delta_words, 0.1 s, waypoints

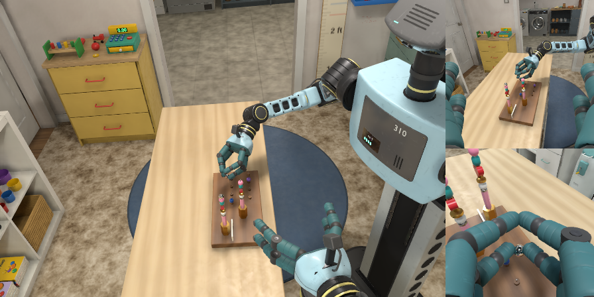R -60 804 811, -48 38 -79, -85 0 52, 0, tips 19 -7 130, 19 5 131, -19 11 131, -19 -13 132. L 81 536 397, -28 10 96, 96 8 27, 112, tips 19 66 131, 19 -66 131, -19 -66 131, -19 66 131. Base. Camera 943, -6 66 75, 100 9 0

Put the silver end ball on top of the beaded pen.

R right 31 up 78 near 51 ccw 28t500503499i500494497m500492497r500510496 L right 0 tipaway 0 B500500500
